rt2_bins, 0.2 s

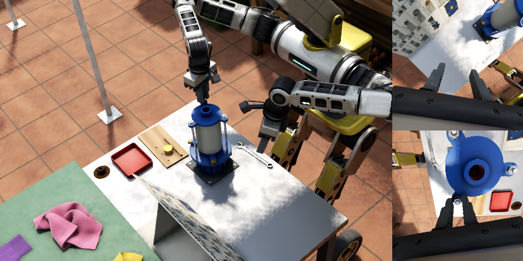R 359 -204 283, 0 0 -100, 98 19 0, 18. L 388 114 337, 15 -21 -97, -80 -59 0, 50. Base. Camera 1080 853 1438, -38 -59 -71, -78 62 -10

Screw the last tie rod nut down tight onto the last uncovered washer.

0 128 128 128 128 128 211 213 128 128 128 128 128 128 140 128 128 128
